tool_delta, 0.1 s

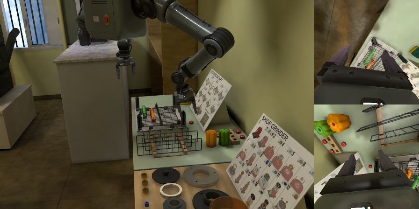R 137 586 1487, 20 97 11, -98 20 0, 67. L -223 491 1939, 0 100 0, 91 0 43, 94. Base. Camera 742, -2 34 94, 100 4 0

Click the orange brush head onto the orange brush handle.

R512487503508496469500 L500500500 B500500500
